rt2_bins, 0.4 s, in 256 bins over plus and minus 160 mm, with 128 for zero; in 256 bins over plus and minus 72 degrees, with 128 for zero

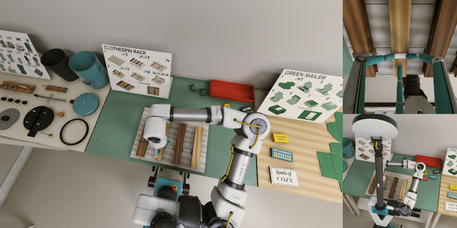R 352 88 886, -9 0 -100, -50 -86 4, 33, tips 0 -22 199, 20 13 198, -20 11 199. Base. Camera 277 6 1635, 35 7 -93, 18 -98 0

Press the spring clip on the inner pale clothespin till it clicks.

0 128 128 128 128 128 128 255 128 138 125 115 121 123 141 121 123 128 128 128
